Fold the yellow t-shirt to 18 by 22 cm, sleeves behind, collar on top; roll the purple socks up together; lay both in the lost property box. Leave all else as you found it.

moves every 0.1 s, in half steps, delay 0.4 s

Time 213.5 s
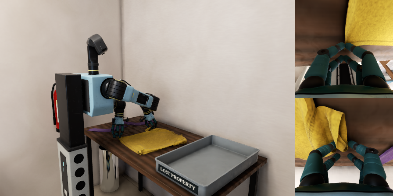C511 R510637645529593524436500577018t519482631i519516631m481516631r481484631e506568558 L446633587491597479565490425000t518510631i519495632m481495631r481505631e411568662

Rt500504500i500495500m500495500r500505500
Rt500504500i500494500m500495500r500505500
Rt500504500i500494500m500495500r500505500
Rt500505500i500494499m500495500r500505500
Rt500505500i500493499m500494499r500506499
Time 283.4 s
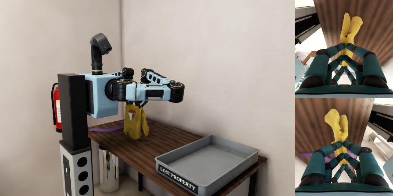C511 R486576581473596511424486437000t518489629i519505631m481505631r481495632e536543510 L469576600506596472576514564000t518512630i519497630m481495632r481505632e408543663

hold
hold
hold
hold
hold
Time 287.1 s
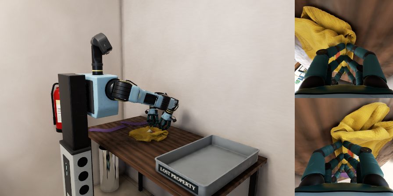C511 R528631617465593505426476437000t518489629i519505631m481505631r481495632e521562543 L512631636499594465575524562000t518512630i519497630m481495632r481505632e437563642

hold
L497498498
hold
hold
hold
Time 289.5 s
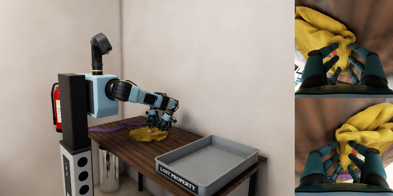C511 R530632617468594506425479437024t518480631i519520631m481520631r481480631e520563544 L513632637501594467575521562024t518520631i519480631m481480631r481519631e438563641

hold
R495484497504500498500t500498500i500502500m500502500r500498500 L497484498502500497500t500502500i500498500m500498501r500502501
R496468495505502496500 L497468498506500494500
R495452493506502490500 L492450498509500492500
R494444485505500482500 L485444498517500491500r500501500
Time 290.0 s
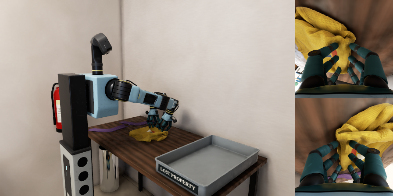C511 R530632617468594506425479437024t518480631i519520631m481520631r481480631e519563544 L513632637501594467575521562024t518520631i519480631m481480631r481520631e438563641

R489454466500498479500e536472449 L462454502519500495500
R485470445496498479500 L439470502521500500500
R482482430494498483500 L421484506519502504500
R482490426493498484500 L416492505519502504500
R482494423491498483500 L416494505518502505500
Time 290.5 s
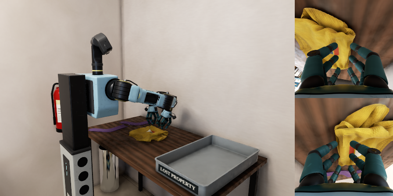C511 R529625616475596510424487437028t518478631i519522631m481522631r481478631e525560538 L511624637505596474576513564028t518522631i519478631m481478631r481521632e433560647

R480498422489500482500 L416498503519502506500
R475506422490500481500 L418504499521502507500
R474516423489500480500 L420514496521500507500
R473526425488500481500 L426524493521500507500
R474534432488500481500e503500474 L433530492520500509500
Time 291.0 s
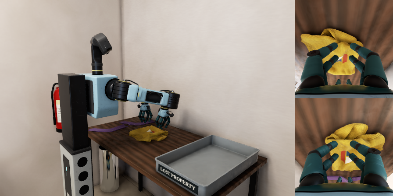C511 R526621601490599506423496436028t518478631i519522631m481522631r481478631e532556523 L495621639504599489576504565028t518522631i519478631m481478631r481521631e419556657

R478532446490500485500 L447528493517500507500
R482526462 L463522493511500504500
R490514478496500495500
L490504497
L497500498
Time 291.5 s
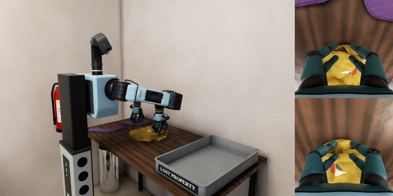C511 R522626585505600498423503436028t518478631i519522631m481522631r481478631e534556513 L479625638499600505576497564028t518522631i519478631m481478631r481521631e409555661

hold
hold
hold
hold
R500500500
hold
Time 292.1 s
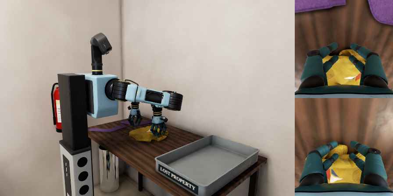C511 R520628582508600496423504436028t518478631i519522631m481522631r481478631e534556511 L476628637498600509576496564028t518522631i519478631m481478631r481522631e407556661

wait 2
R499504497 L498504499
R499508497 L498510499
R501514498500498500500 L498518499
R501518498502498501500 L498522499
R501522498 L498526499e506506497
R499522497502500501500 L499526497e506506497
R499522497 L500526496e509506496
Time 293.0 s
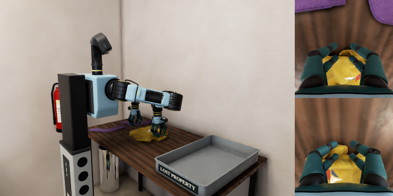C511 R521629582508600496423504436028t518478631i519522631m481522631r481478631e534556512 L476628637498600509576496564028t518522631i519478631m481478631r481522631e407556661

R498522499 L501524494
R497518501 L502518492
R497512501 L504510493498502499500
R497506501 L503506495
hold
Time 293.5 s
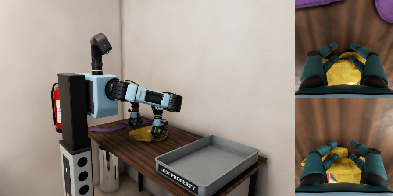C511 R521634582508600497423504436028t518478631i519522631m481522631r481478631e534558512 L476634637498600509576496564028t518522631i519478631m481478631r481521631e408558660

L498500499500500500500
hold
hold
R498500499 L499500497
R498502499 L499502497
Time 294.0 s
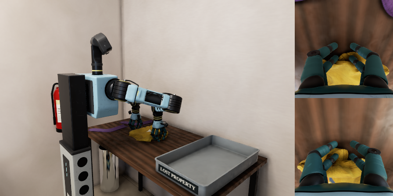C511 R521637582508600497423504436028t518478631i519522631m481522631r481478631e533559512 L476637636498600508577497564028t518522631i519478631m481478631r481521631e410559660

R498506499502500501500 L498506496
R498506499 L497508498
R498508499 L498508499
R498506499 L499508497500498500500
R498506499
R498498499 L498498499500500500500r500501500
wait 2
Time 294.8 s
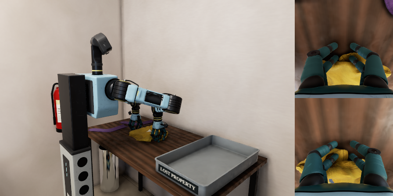C511 R521638582507600497423504436028t518478631i519522631m481522631r481478631e533560512 L476638636498600508577497564028t518522631i519478631m481478631r481522631e410560659

Rr500501500
hold
hold
hold
Rt500505500i500494500m500496500r500505500 Lt500495500i500506500m500506500r500495500
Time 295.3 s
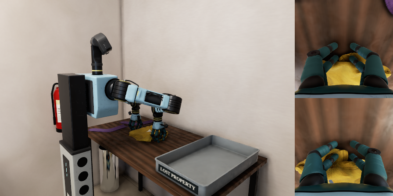C511 R521638582507600497423504436028t518478631i519522631m481521631r481478631e533560512 L477638636498600508577497564028t518522631i519478631m481478631r481522631e410560659

hold
Rm500496500r500505500 L500500500t500495500i500506500m500506500
Rt500505500i500494500m500496500r500505500 Lt500495500i500506500m500506500r500495500
Rt500504500i500494500m500496500r500505500 Lt500495500i500506500m500506500r500495500
Rt500504500i500494500m500496500r500505500 Lt500495500i500506500m500506500r500495500
Rt500505500i500494500m500496500r500505500 Lt500495500i500506500m500506500r500495500
Ri500494500m500496500r500505500 Lt500495500i500506500m500506500r500495500
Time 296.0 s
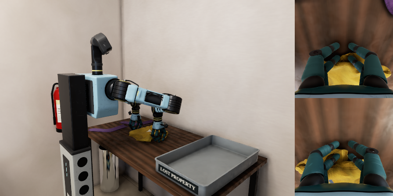C511 R521638582507600497423504436018t518482631i519517631m481518631r481482631e533560512 L477638636498600508577497564019t518518631i519483631m481483631r481518631e410560659

Rt500505500i500494500m500496500r500505500 Lt500495500i500506500m500506500r500495500
Rt500505500i500494500m500496500r500506500 Lt500495500i500506500m500506500r500495500
R501500498t500505500i500494500m500496500r500506500 L498502499t500495500i500506500m500506500r500495500
Rt500505500i500494499m500495500r500506499 Lt500494500i500507500m500506500r500494500
R500502500t500506500m500498500r500507499 Lt500493499i500506499m500506499r500494499
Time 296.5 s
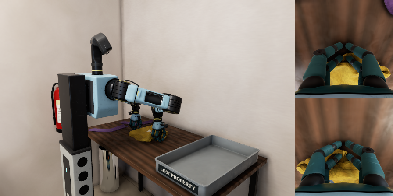C511 R521638582507600497423504436004t518489631i519509631m481513631r481488631e533560512 L477638636498600508577496564003t518510631i519491632m481491632r481513631e410560659

R500504500t500506499i500495499m500501500r500507499 L498504499t500495498i500508497m500508497r500493498
Rt500507499m500501499r500505499 Lt500489494i500517491m500517491r500484493
Rt501507497i500488495m500490497r500508496 Lt500484491i500526485m500525486r500476488
Rt501512493i500479489m500481492r500516491 L500504500t500481489i500529481m500528482r500472484
Rt500517490i500471483m500473487r500524486 Li500529482
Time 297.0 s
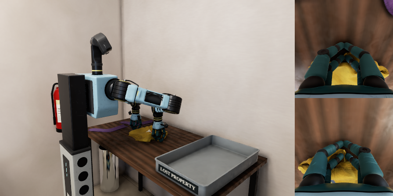C511 R521638582507600498423504436000t518493632i519505633m481510632r481493632e533560512 L477638636498600508577496564000t518506633i519494634m481495633r481510632e410560659

R500502500t500518490i500470482m500473486r500525485 L500502500
R502502501i500471482 Lm500526483r500474485
L500502500
R502502501
L502502501
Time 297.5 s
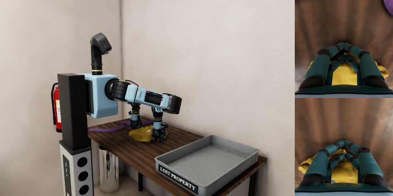C511 R521638582507600498423504436000t519495631i519505633m481510631r481494632e533560512 L477638636498600508577496564000t518505631i519495633m481498632r481508631e410560659

hold
Rm500473485 L500502500
hold
hold
hold
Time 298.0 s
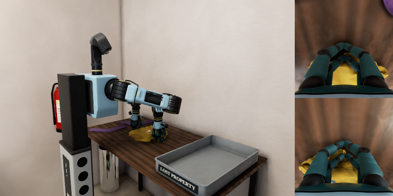C511 R521638583507600498423504436000t518495632i519505633m481510631r481494632e533560512 L477638636498600508577496564000t518505631i519495633m481498632r481508631e410560659

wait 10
Rm500474486 L500500500
R501500498t500511494i500480488m500480490r500518490 L499498502t500489494i500521488m500518489r500482490
R501498498497500501500t500497498i500498495m500496497r500501497 L499496502t500503498i500502495m500499496r500498497
R499496497t500486499i500512498m500508499r500488499 L499496502t500514500i500487498m500485499r500510500
R498494499t500486500i500515499m500511500r500485500 L500494500t500514500i500485499m500482499r500513500
R497492498m500513500r500485500 L500494500m500485500
R498492496m500507500r500492500 L498492499m500492500r500507500
R498494496t500498500m500502500r500498500
L498496499
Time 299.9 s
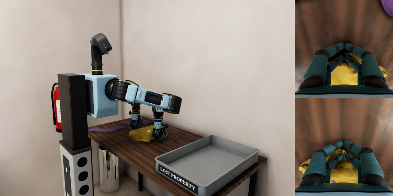C511 R521638582506600496423503436004t518488630i519509631m481512630r481490630e533560513 L477638637498600508577497564005t518512631i519491631m481491631r481511630e410560659

R498498499
hold
hold
R497486498t500499500i500501500m500501500r500499500 L496486500t500501500i500499500m500499500r500501500
R498472496502500501500 L492472502497500498500
R496452495505500503500 L489452503496500495500
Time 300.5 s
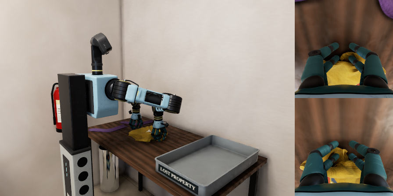C511 R521637582507600496423503436024t519480631i519520631m481520631r481480631e533560512 L477637637498600508577497564024t518520631i519480631m481480631r481520631e410559660

R492440493509500505500 L487440499492500493500
R479440497514498508500 L486442488488500489500
R467452502516498512500 L487454474485500487500
R453468515518498513500 L493470464484502484500
R443482527516500512500 L501482457485502487500
R436492535516500509500 L507492451488502489500
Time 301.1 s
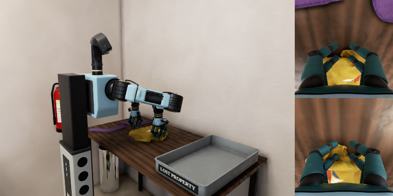C511 R521630582505600499423503436025t519479631i519521631m481521631r481479631e534557509 L476630638500600505577496564025t518521631i519479631m481479631r481521631e406556661

R435496537514500508500 L510494450488500489500
R433496533513498510500 L506496448488500489500
R433496529513498510500 L502496448488500489500
R431498516516498509500 L491498447489502487500
R433504501516500509500e498510496 L479504447489502487500
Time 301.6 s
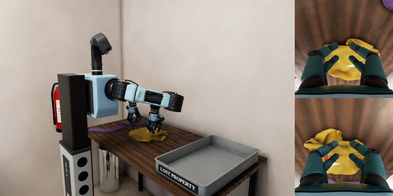C511 R511623586497599511423505436026t519479631i519521631m481521631r481479631e534557507 L476623630511599495577495564025t518521631i519479631m481479631r481521631e400555662

R438520483512500507500 L468520452492500491500
R449534473 L462534458
R463536472 L465538469
R475528479 L475528479
R486516488 L485516489
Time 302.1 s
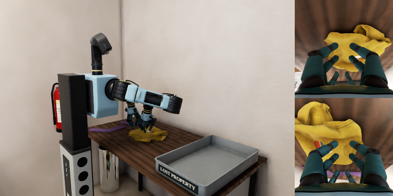C511 R496623591491597522424507436026t519479631i519521631m481521631r481479631e533560510 L476623619520597487576493564025t518521631i519479631m481479631r481521631e398558662

hold
R498502496 L498502496
hold
hold
hold
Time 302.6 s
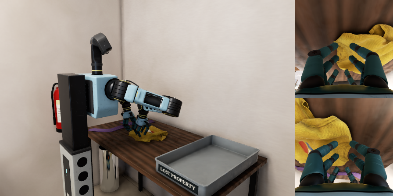C511 R488629587489596524423507436026t519479631i519521631m481521631r481479631e532563508 L470629612522596485576493565026t518521631i519479631m481479631r481521631e395561661

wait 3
R498504499 L500504500
R496508500 L501508498
R496514500 L503514499
R494518499 L503518499500502500500e507502499
R494520499 L503520502e504502500
R493520501 L502520501e505504498
R493516501 L502516501e503504499
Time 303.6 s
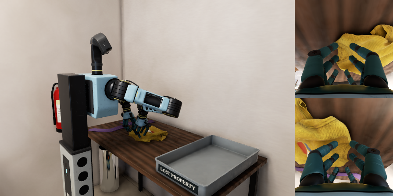C511 R488630586489596524424507436026t519479631i519521631m481521631r481479631e532564508 L470630612522596485576493564026t518521631i519479631m481479631r481521631e395561661

R494512499 L503512499
L501506498
hold
hold
L498500499
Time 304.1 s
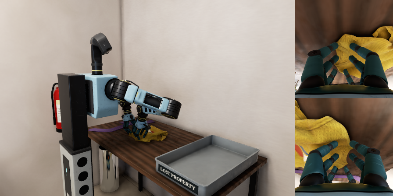C511 R487634587489596524424507436026t519479631i519521631m481521631r481479631e531566509 L471634612521596484577493564026t518521631i519479631m481479631r481521631e396562661

hold
R498500499
R498502499 L498502499
R498506499 L498506499
R498508499 L497508498498500499500
R500508500 L497508498
R500508500 L498508499
R498508499501500503500 L498508499
